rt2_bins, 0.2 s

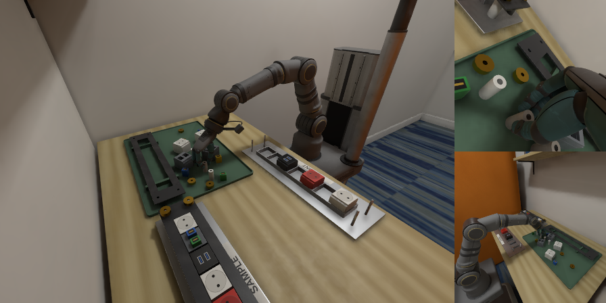R 587 25 37, 0 0 -100, 99 11 0, 10, tips 13 26 105, 18 50 105, 3 49 105. Base. Camera 790 554 453, -40 -73 -55, -87 50 -3

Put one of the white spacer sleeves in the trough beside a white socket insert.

0 128 127 140 128 128 128 255 129 129 128 128 127 128 128 128 128 128 128 128
